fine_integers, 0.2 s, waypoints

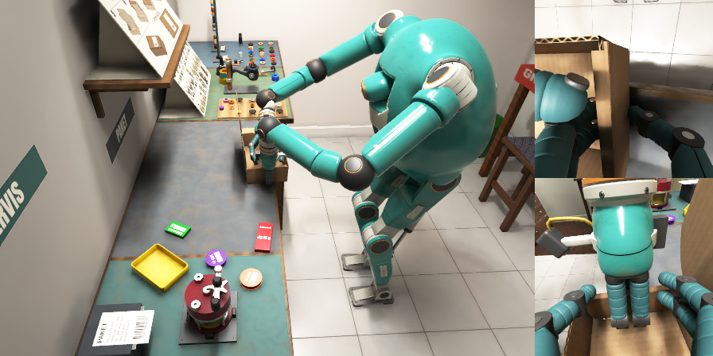R 503 97 91, -2 88 -48, 100 1 -3, 69, tips 0 -40 146, 12 46 147, -12 45 147. L 508 115 21, 0 -21 -98, -1 98 -21, 7, tips 0 12 144, 12 -13 146, -12 -12 145. Base. Camera 550 1109 838, -3 -77 -63, -100 4 0
50335,9721,9146,-15688,-15475,-8948,6872,0,-4011,14586,1151,4613,14664,-1151,4529,14665,50772,11474,2146,228,-31232,3347,747,0,1205,14446,1151,-1305,14570,-1151,-1200,14535,0,0,0

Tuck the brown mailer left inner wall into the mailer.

50377,10257,9543,-15686,-15532,-8976,7333,0,-4611,14586,1152,4576,14666,-1151,4523,14668,50750,11495,2022,218,-31225,3346,479,0,1063,14423,1152,-1033,14467,-1151,-1044,14455,2,6,1
